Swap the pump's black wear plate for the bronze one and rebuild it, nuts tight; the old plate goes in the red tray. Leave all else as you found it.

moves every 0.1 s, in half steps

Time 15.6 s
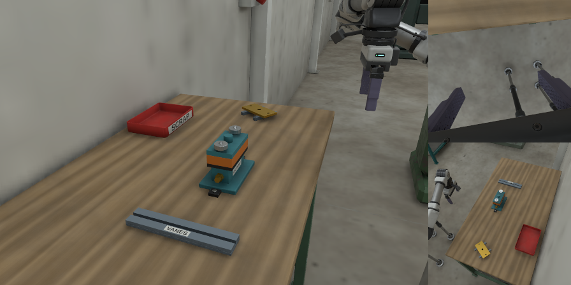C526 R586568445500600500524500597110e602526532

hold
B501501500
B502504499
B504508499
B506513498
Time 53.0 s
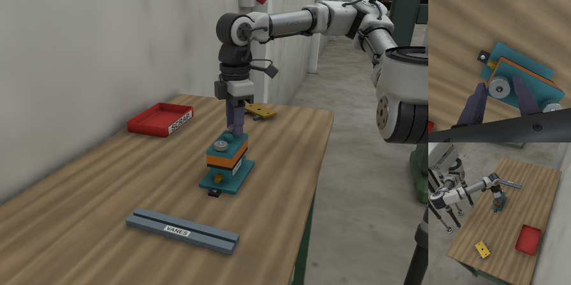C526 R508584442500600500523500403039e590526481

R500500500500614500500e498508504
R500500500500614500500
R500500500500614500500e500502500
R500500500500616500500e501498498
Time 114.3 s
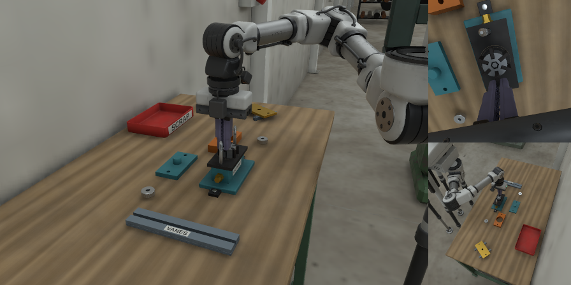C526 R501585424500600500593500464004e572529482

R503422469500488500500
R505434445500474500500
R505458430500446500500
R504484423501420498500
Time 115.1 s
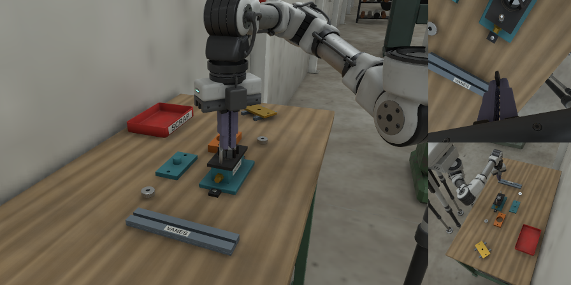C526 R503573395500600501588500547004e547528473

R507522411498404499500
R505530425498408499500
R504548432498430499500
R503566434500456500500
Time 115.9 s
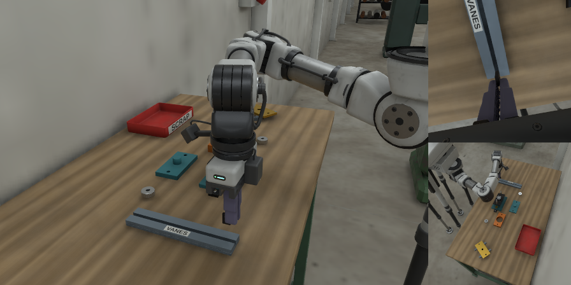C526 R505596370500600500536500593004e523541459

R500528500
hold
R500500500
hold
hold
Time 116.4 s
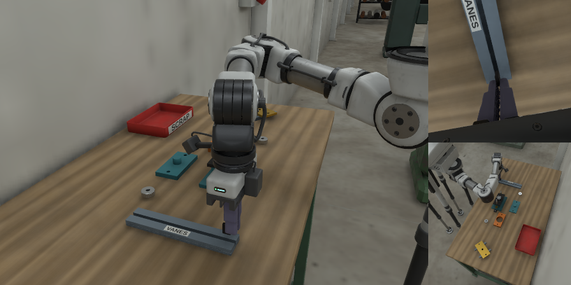C526 R505600370500600500537500593004e522543459

hold
R498510499
R499522497
R499526497
R500522500
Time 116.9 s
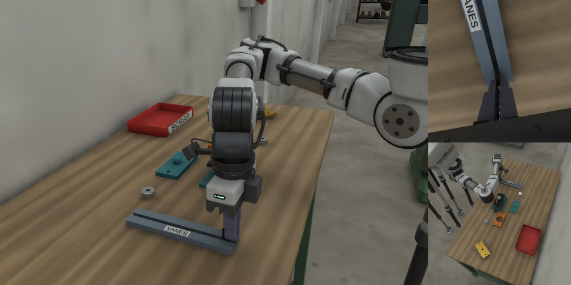C526 R505603370500600500537500593004e522545459

R500514500
hold
hold
R500502500501500498511
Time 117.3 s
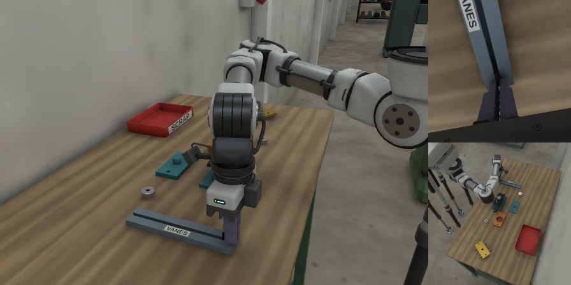C526 R505605370500600500537500593004e522545459

hold
hold
hold
R500494500
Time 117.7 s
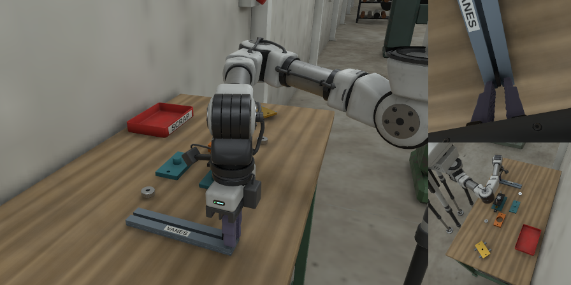C526 R505605370500600500537499593015e521545459

R500476500
R498452504
R500426515
R502412529500504500500
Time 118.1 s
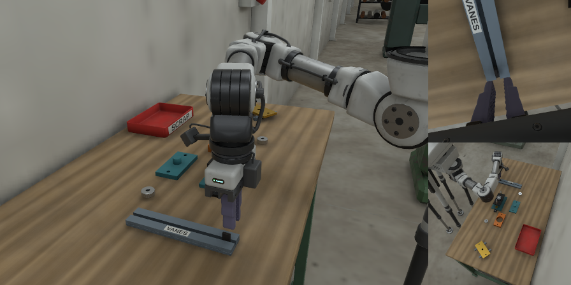C526 R505594372500600500537500593015e523541460

R502422549500524500500
R501442566500548500500
R503460587500568500500
R504468600500578500500
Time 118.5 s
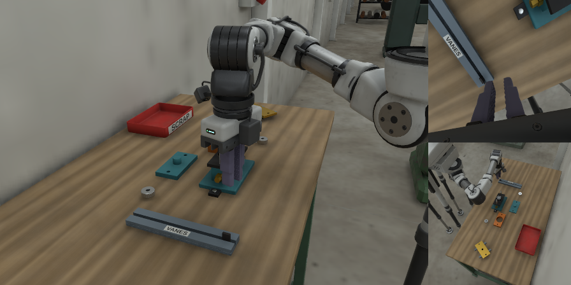C526 R505583386500600500567500574015e536535468

R503474611500580500500
R503476615500576500500
R503478615500574500500
R502476613501574498500
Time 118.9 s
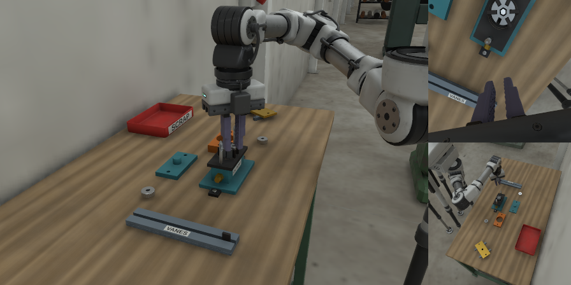C526 R506578409500600499596500529015e559533479

R502476613501576498500
R502478613502576501500
R504484605502574501500
R501498590500568500500
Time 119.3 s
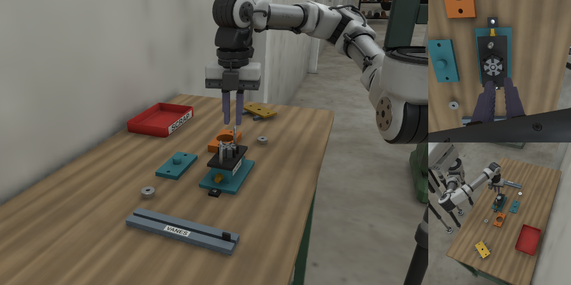C526 R507574431500600500597500477015e578530483

R500536564501544498500
R501570538
R500576515
R500562504
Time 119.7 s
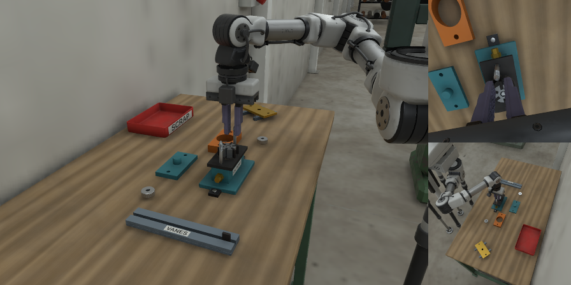C526 R507586438501600500593499464015e584535484

R500546500
R501534498500500500485
R500518500
hold
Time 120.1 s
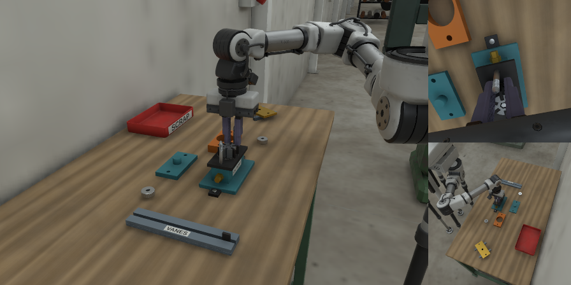C526 R507592438501600500593499464015e584538485

R500500500
hold
hold
hold
hold
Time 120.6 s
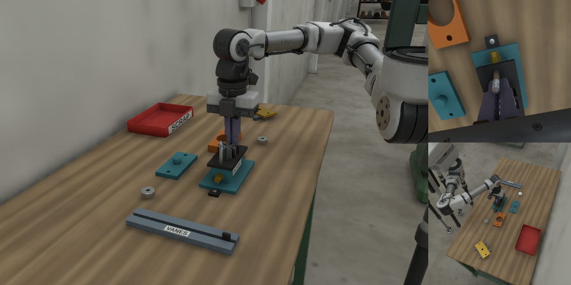C526 R507592438501600500593499464004e584538485

R498484499
R498464499
R498440495
R498428486500496500500
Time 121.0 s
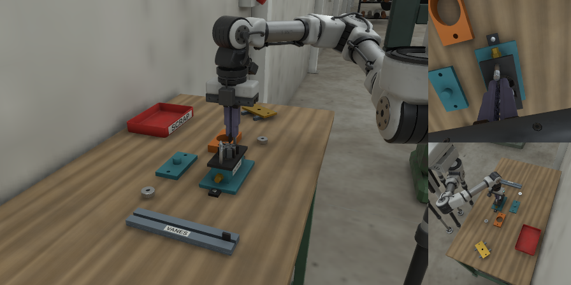C526 R506583437500600500593500464004e584535484

R494434464500480500500
R488456440500458500500
R481486415500436500500
R477508400500424500500
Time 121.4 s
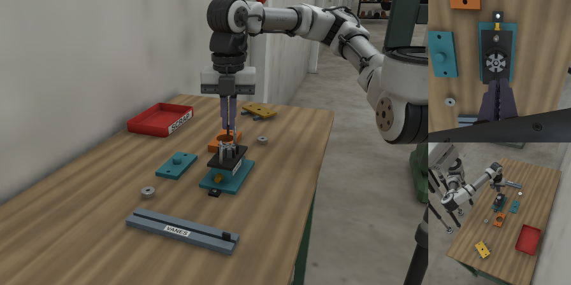C526 R503576424500600500600500496004e574531482

R475518390500420500500
R475520388498420499500
R476522386498420499500
R475522388499420502500
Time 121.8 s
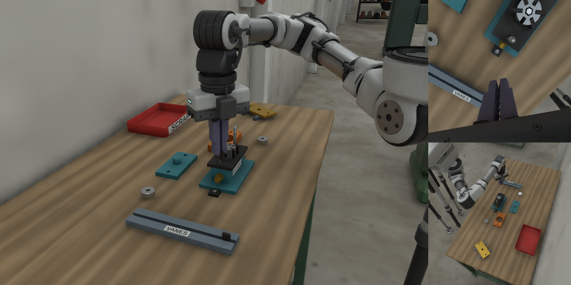C526 R498580401501600500586499551004e552534477

R475522388499418502500
R476522393500418500500
R478532407498426499500
R481544426497438501500
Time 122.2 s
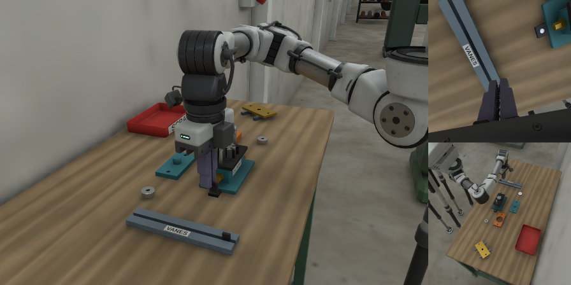C526 R494586381501600500547499588004e530537465

R488566449497462501500
R491580465
R497574483
R499554493
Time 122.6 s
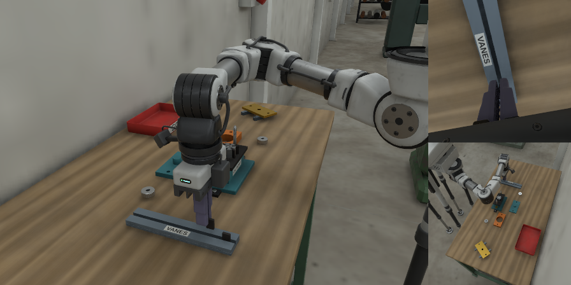C526 R492600375500600500537500593004e523545460

R500536500
R502528501
R499516502
R500506500
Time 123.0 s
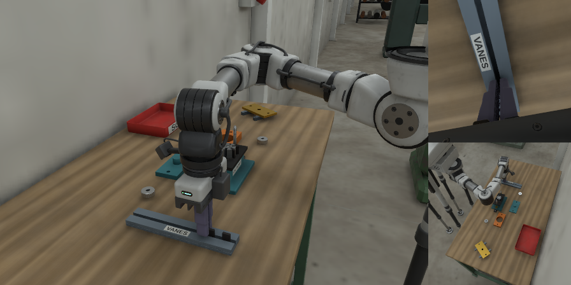C526 R492605375500600499537500593004e523548461

hold
hold
R500502500502500501511
hold
hold
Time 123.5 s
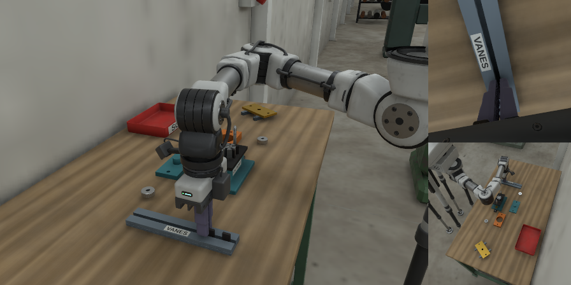C526 R493605375500600500537500593004e523547460

hold
hold
hold
R500486500
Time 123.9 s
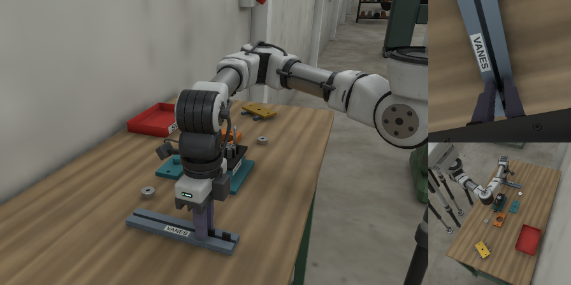C526 R493605375500600500537500593015e523548460

R500466500
R501440507
R506418520
R514412541500494500500
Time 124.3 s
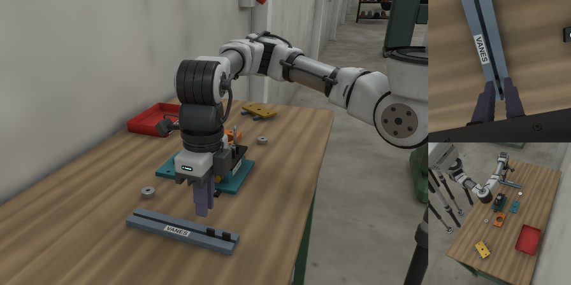C526 R493592377499600500537500593015e525542461

R523422567500480500500
R528442589501472498500e584476562
R532460600499470497500e599476562
R534470605501470498500e614470559
